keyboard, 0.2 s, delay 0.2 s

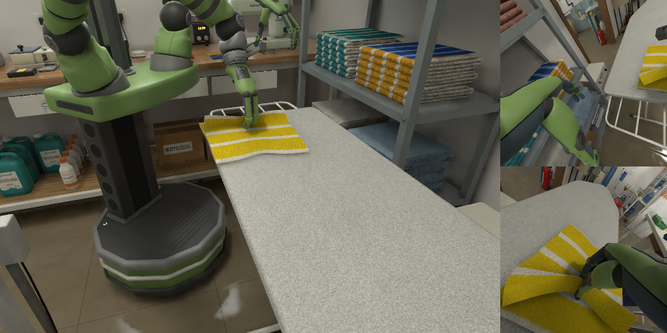R -19 333 815, -3 99 11, 26 11 -96, 7, tips 14 31 147, 22 52 142, 5 53 142. L 76 183 1130, 0 100 0, -87 0 48, 118, tips 15 27 141, 23 -110 144, 6 -110 144. Camera 1236, -2 51 86, 100 3 0

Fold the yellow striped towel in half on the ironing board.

R> d2 r21 s7 k2 l1 x7
